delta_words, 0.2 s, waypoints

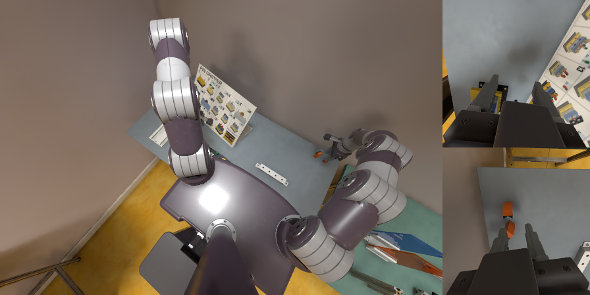R 578 823 290, -2 100 0, -40 -1 -92, 34. L -132 764 426, 0 100 1, 57 -1 82, 66. Base. Camera 913, 0 92 38, 100 0 0

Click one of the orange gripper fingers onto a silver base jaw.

R right 30 down 7 near 4 cw 7 tipright 1 L right 0 tipaway 0 B500500500
